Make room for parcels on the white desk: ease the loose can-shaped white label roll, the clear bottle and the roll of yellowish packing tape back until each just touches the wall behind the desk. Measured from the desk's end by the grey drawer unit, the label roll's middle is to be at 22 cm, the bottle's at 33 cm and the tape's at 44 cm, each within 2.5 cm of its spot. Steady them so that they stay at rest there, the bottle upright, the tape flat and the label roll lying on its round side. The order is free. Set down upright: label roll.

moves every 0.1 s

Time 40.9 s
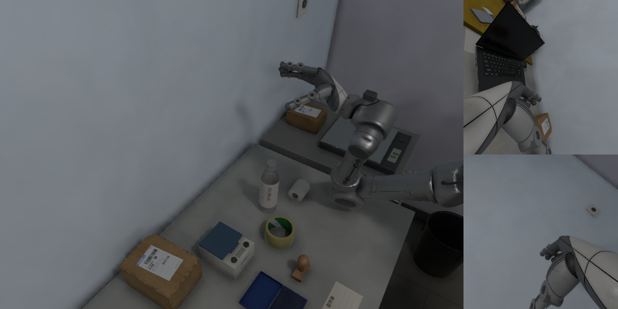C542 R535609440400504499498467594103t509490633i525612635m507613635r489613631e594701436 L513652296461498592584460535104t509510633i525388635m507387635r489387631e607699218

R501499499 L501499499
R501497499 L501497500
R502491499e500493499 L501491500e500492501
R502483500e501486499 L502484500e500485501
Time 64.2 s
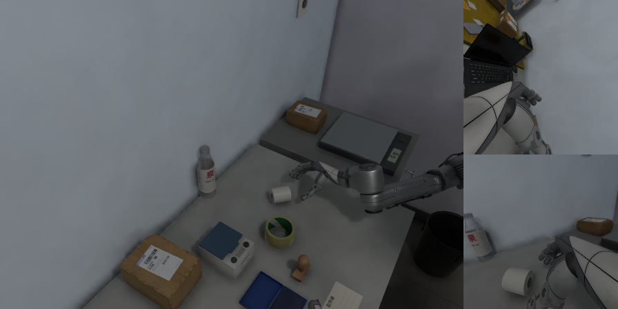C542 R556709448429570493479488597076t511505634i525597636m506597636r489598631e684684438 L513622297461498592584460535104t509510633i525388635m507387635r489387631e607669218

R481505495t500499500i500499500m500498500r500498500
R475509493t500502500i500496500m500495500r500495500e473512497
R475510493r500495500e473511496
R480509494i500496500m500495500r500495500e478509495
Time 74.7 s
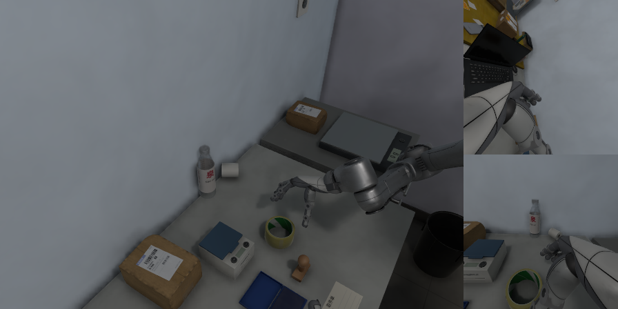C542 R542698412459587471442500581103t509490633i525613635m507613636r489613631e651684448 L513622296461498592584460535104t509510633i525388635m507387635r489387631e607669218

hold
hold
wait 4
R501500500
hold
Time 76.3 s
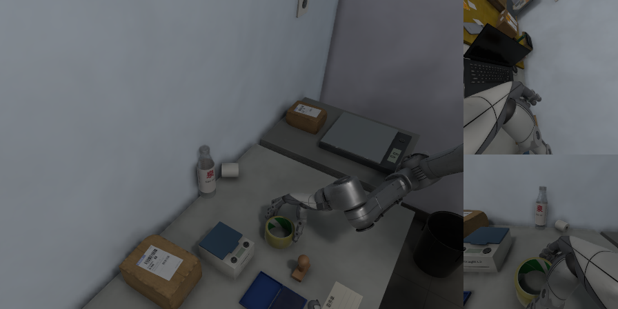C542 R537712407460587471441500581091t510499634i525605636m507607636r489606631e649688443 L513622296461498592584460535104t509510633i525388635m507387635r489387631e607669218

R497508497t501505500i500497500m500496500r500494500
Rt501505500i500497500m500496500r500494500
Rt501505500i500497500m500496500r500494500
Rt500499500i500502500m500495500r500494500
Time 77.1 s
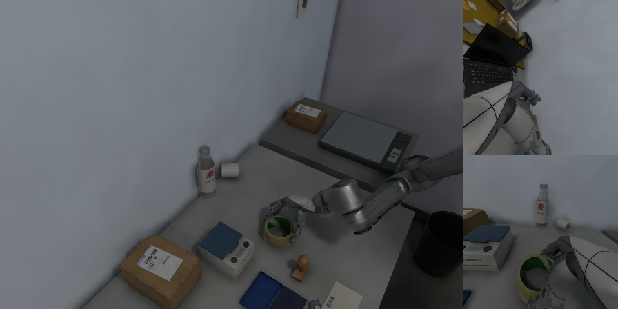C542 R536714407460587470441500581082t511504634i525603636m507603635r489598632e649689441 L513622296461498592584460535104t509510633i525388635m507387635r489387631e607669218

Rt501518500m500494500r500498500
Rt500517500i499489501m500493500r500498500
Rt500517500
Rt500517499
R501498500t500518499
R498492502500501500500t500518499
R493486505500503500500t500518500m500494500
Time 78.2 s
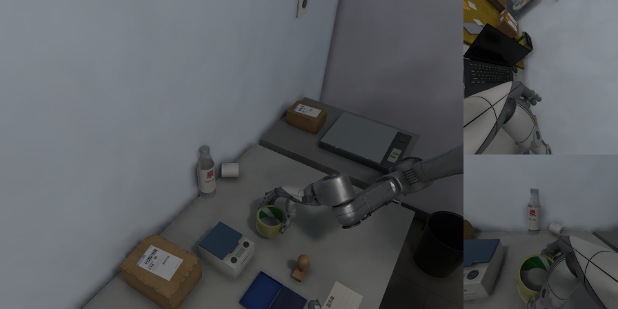C542 R530709413457587475452501587081t511504634i525602636m507602635r489597632e641690439 L513622296461498592584460535104t509510633i525388635m507387635r489387631e607669218

R481498524501518500500t500518500e476504486
R481498523500518500500t500518500e475504485
R481498523501518501500t500518500e473503485
R480498522501518500500t500518500e470502485
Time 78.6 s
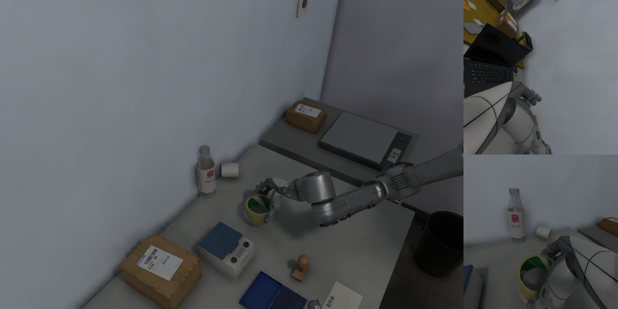C542 R521709426451587489479501598081t511504634i525602636m507602635r489597632e631692434 L513622297461498592584460535104t509510633i525388635m507387635r489387631e607669218

R477498519501518500500t500518500e466500483
R474498516501518500500t500518499e463497481
R470498511500518500500t500518499e458495477
R465498506500518501500t500518499e453492474
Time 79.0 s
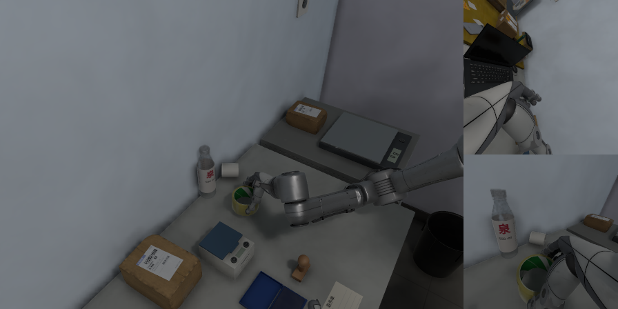C542 R510708434451587502505501600081t511504634i525602636m507602635r489597632e615691426 L513622297460498592584460535104t509510633i525388635m507387635r489387631e607669218

R460499497501517501500t500518500e448488469
R455499488501516500500t500518500e444482463
R453499479500513500500t500518500e444477460
R454499474501511500500t500518500
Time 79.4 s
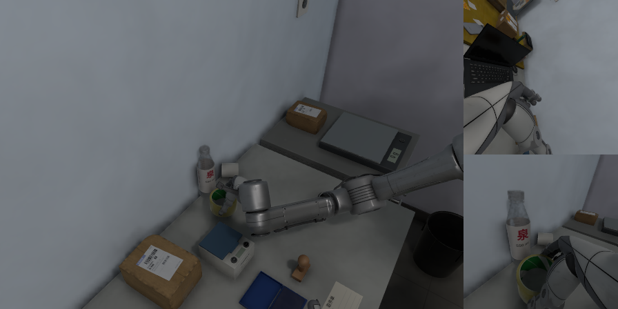C542 R491709431453587514528501596081t511504634i525602636m507602635r489597632e592684413 L513622297460498592584460535104t509510633i525388635m507387635r489387631e607669218

R455500474501509500500t500518500
R457502477500508501500t499518500
R465505488500505501500t499518500
R474507498500502501500t499518500
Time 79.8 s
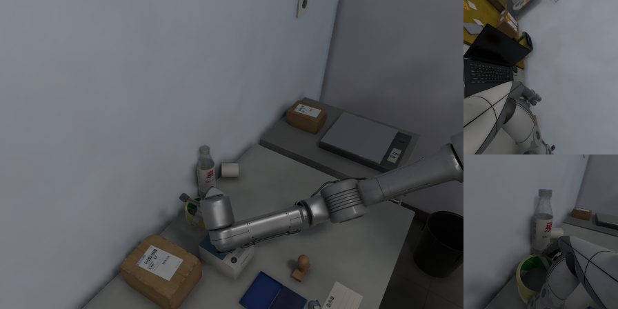C542 R472711423455587520540500592081t511504634i525602636m507602635r489597632e573670397 L513622296460498592584460535104t509510633i525388635m507387635r489387631e607669218

R482508504500501501500t499518499
R489506506t499518499
R496502504t499518499
R500499502t499518500
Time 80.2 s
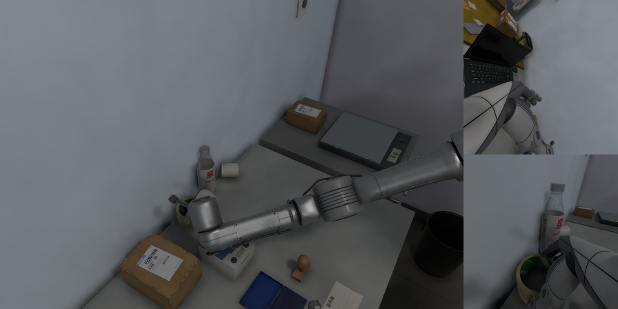C542 R467714425455587521541500591081t511504634i525602636m507602635r489597632e567663392 L513622296461498592584460535104t509510633i525388635m507387635r489387631e607669218

Rt499518500
Rt499518500
Rt499518500
Rt499518500
Rt499518500
R503498500t499518499
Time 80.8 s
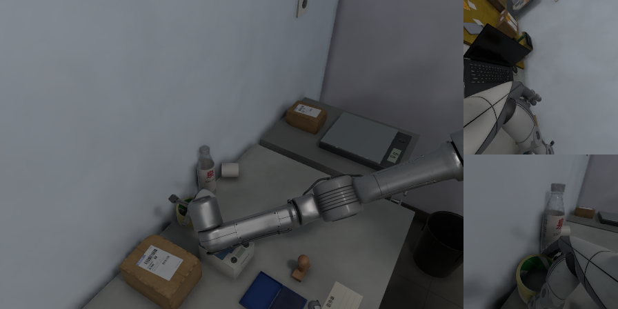C542 R466714426454587520541500591081t511504634i525602636m507602635r489597632e567663392 L513622296461498592584460535104t509510633i525388635m507387635r489387631e607669218

Rt499518499
Rt499518499
Rt499518500
Rt499518500
R501498501t499518500
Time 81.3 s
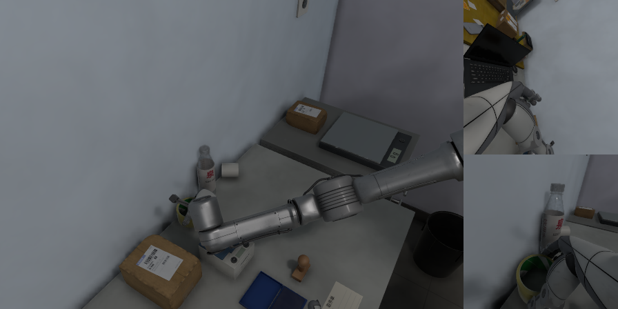C542 R467714426454587520541500591081t511504634i525602636m507602635r489597632e567664392 L513622296461498592584460535104t509510633i525388635m507387635r489387631e607669218

R499498502t499518500r501500500
R497498503t499518500
R497498503t499518499
R497498503t499518499r500499500
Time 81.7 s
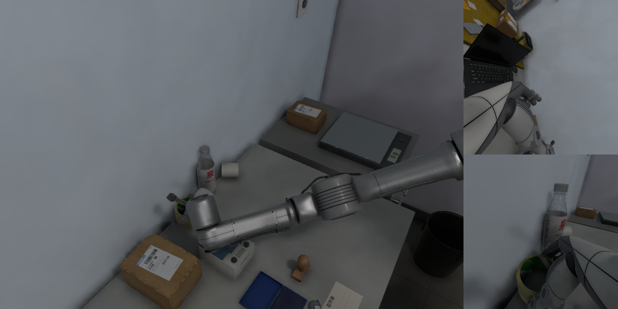C542 R465714427455587520541500591082t511504634i525602636m507602635r489597632e565661391 L513622296461498592584460535104t509510633i525388635m507387635r489387631e607669218

R502498500t499518499i499490501
Rt499518500m500495500
Rt499518500
Rt499518500
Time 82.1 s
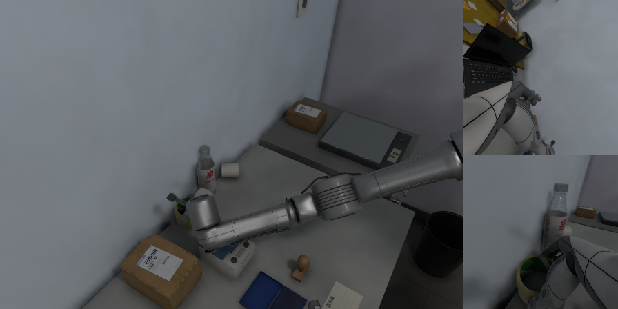C542 R465714427455587520541500591082t511504634i525602636m506602635r489597632e565661391 L513622296461498592584460535104t509510633i525388635m507387635r489387631e607669218

Rt499518500
Rt498518500
Rt498518500
Rt498518499
R502499500t498518499
Rt498518499
R501499500t498518500
Rt498518500m501495500
Rt498518500
Rt498517500i499491501
Rt499508500i500496500m500498500
Rt500499500i499500500m499500500r500501500
R502499500i500501500m500501500
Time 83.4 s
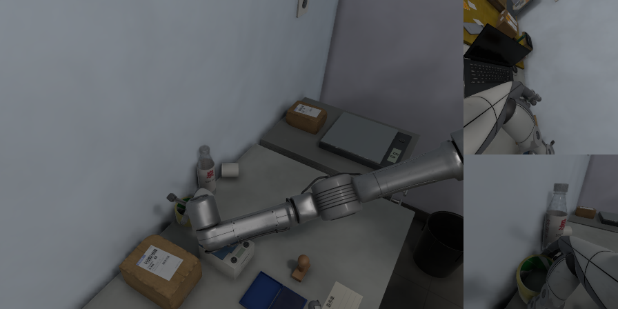C542 R465714427454587520541500591084t511502634i524603636m506603635r489597632e565661391 L513622296461498592584460535104t509510633i525388635m507387635r489387631e607669218

Rm500501500
Rt500500501i500501500m500501500r500502500
Rt500499500i500502500m500502500r500502500
Rt499495500i500505500m500505500r500506500
Rt499493499i500505500m500505500r500509500
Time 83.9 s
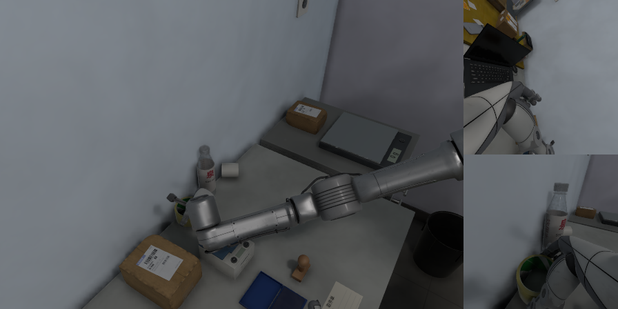C542 R465714427454587520541500591092t510499634i525607636m506607635r489602632e565661391 L513622296461498592584460535104t509510633i525388635m507387635r489387631e607669218

Rt499494500m500503500
Rt500498500i501500500m500499500
R504494499t499497500i500503499m500502500r500504500
R509488497i500502500m500503500r500504500
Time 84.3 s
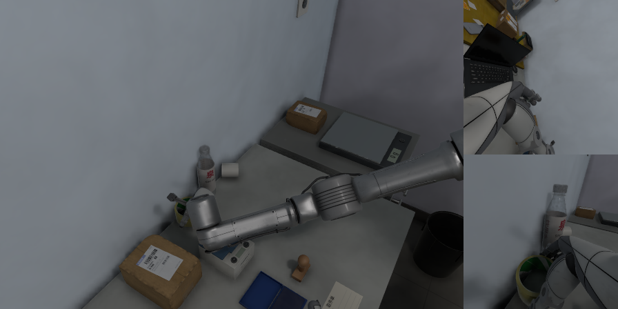C542 R466713426455587521541500591100t509493634i525610635m506609635r489609632e566661392 L513622296461498592584460535104t509510633i525388635m507387635r489387631e607669218

R515480495
R520473492t500499500
R522469490
R523469489
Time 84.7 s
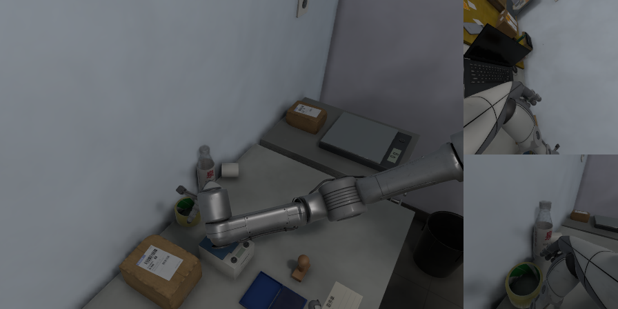C542 R473703423454587520540500591103t509491633i525611635m506611635r489611632e572670397 L513622296461498592584460535104t509510633i525388635m507387635r489387631e607669218

R519474490t500498499i500501499m500502500r500502500
R514482492
R508490495t500499500
Ri500501500
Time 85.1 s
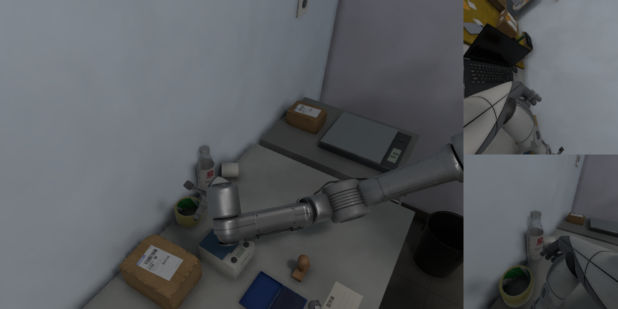C542 R479695420454587520541500591103t509490633i525612634m506613635r489613632e575673398 L513622296461498592584460535104t509510633i525388635m507387635r489387631e607669218

hold
hold
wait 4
R500499500
hold
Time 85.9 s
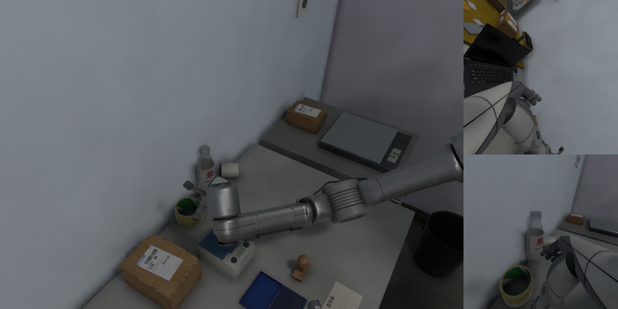C542 R478695420454587520541500591103t509490633i525612635m506613635r489613632e575673398 L513622296461498592584460535104t509510633i525388635m507387635r489387631e607669218

hold
hold
hold
hold
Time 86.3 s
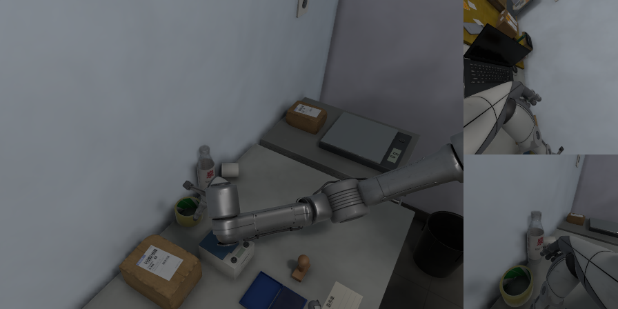C542 R478695420454587520541500591103t509490633i525612635m506613635r489613632e575672398 L513622296461498592584460535104t509510633i525388635m507387635r489387631e607669218

hold
hold
hold
hold
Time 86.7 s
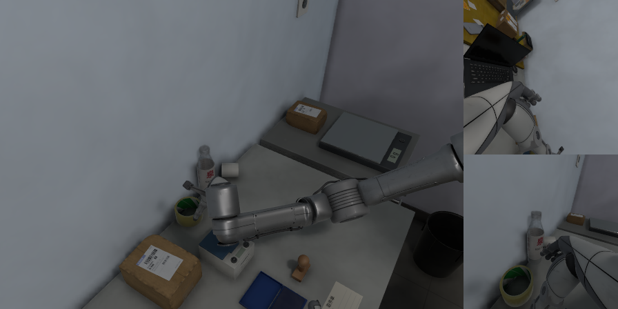C542 R478695420454587520541500591103t509490633i525612635m506613635r489613632e575672398 L513622296461498592584460535104t509510633i525388635m507387635r489387631e607669218

done
